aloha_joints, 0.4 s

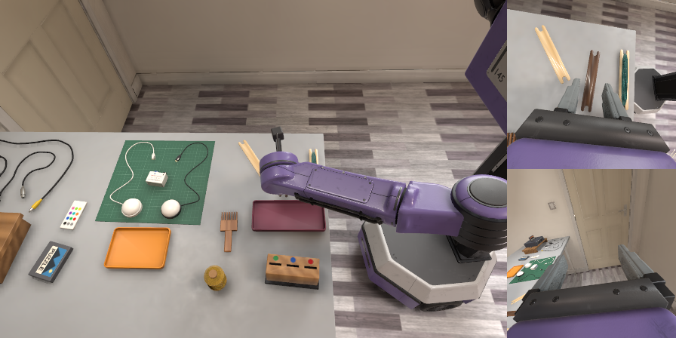R joints 149 -10 -62 140 -73 101 -167, 429 -508 330, 98 -18 -7, -18 -98 1, 94. L joints 86 13 76 47 111 79 -103, 621 11 58, -12 -56 -82, -98 21 0, 43. Torso joints 712. Camera 684 481 765, 2 -57 -82, -99 7 -8
[1.508, 0.228, 1.322, 0.819, 1.939, 1.378, -1.792, 0.45, 2.606, -0.183, -1.091, 2.443, -1.276, 1.771, -2.913, 1.00, 0.712]

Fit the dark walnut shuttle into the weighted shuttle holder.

[1.460, 0.181, 1.324, 0.772, 1.939, 1.343, -1.794, 0.45, 2.606, -0.183, -1.091, 2.442, -1.276, 1.771, -2.913, 1.00, 0.711]
